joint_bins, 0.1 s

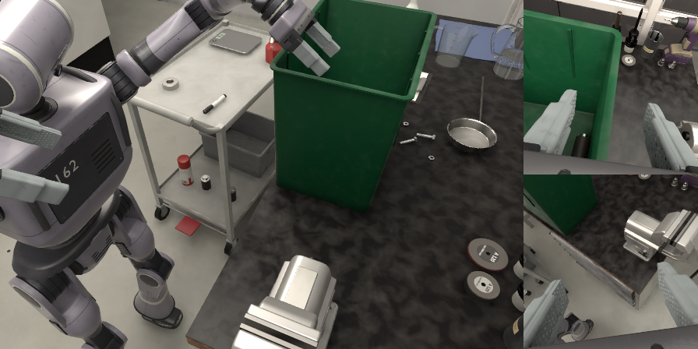R joints 133 51 -65 96 -60 95 20, 350 -187 512, 49 53 -69, 72 -69 -2, 94. L joints 130 48 -93 83 -97 77 37, 576 308 449, 80 0 -60, 0 -100 0, 70. Torso joints 424. Camera 739 -416 870, -27 64 -72, 92 39 0

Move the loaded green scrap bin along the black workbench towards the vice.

128 128 128 128 128 128 128 255 127 129 128 130 127 127 129 190 128
